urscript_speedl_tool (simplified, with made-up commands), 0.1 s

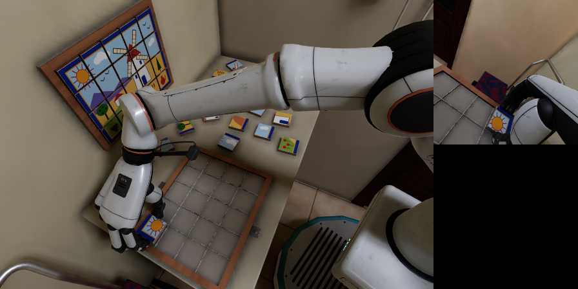R -209 555 178, -1 100 -5, -44 -5 -89, 50, tips 22 29 177, 34 101 178, 9 100 178, -15 61 79, -31 60 72. Base. Camera 1437, -6 79 60, 100 8 0

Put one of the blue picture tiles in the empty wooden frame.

speedl(in_tool([0.000, -0.002, 0.011, -0.05, 0.00, 0.03]), a=5)
rq_move(160)
set_thumb([-0.007, -0.033, 0.001])
set_index([0.000, 0.017, 0.001])
set_middle([0.000, 0.020, 0.000])
set_ring([0.000, 0.000, 0.000])
set_little([0.000, 0.000, 0.000])
set_base([0.000, 0.000, 0.00])
